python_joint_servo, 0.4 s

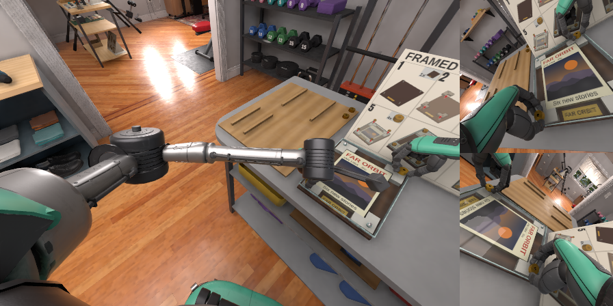R joints 48 43 -27 69 79 -75 -54, 584 -320 843, -1 0 -100, 56 83 -1, 14, tips 14 32 123, 24 61 125, 6 61 125, -10 40 62, -21 40 56. L joints 67 18 -81 103 27 -84 73, 468 -71 842, -1 0 -100, -99 16 1, 14, tips 15 -32 124, 24 -61 125, 6 -60 124, -10 -40 61, -21 -40 55. Torso joints 246. Base. Head 19 42. Camera 131 27 1296, 61 25 -75, 33 -94 -4
right.servo_j([0.834, 0.756, -0.463, 1.209, 1.379, -1.313, -0.940])
right.gripper.move(0.014)
right.move_thumb(0.014, 0.032, 0.123)
right.move_index(0.024, 0.061, 0.125)
right.move_middle(0.006, 0.061, 0.125)
right.move_ring(-0.010, 0.040, 0.062)
right.move_little(-0.021, 0.040, 0.056)
left.servo_j([1.168, 0.308, -1.420, 1.793, 0.474, -1.458, 1.272])
left.gripper.move(0.014)
left.move_thumb(0.015, -0.032, 0.124)
left.move_index(0.024, -0.061, 0.125)
left.move_middle(0.006, -0.060, 0.124)
left.move_ring(-0.010, -0.040, 0.061)
left.move_little(-0.021, -0.040, 0.055)
torso.move(0.246)
base.move(0.000, 0.000, 0.000)
head.move(0.340, 0.739)

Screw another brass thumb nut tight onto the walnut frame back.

right.servo_j([0.617, 0.848, -0.445, 1.617, 0.832, -1.106, 0.197])
right.gripper.move(0.000)
right.move_thumb(0.017, 0.046, 0.119)
right.move_index(0.023, 0.053, 0.123)
right.move_middle(0.006, 0.052, 0.122)
right.move_ring(-0.010, 0.041, 0.058)
right.move_little(-0.021, 0.040, 0.053)
left.servo_j([1.273, 0.479, -1.462, 1.749, 0.995, -0.931, 0.335])
left.gripper.move(0.000)
left.move_thumb(0.016, -0.046, 0.119)
left.move_index(0.023, -0.052, 0.122)
left.move_middle(0.006, -0.056, 0.122)
left.move_ring(-0.010, -0.041, 0.057)
left.move_little(-0.021, -0.041, 0.052)
head.move(0.340, 0.737)
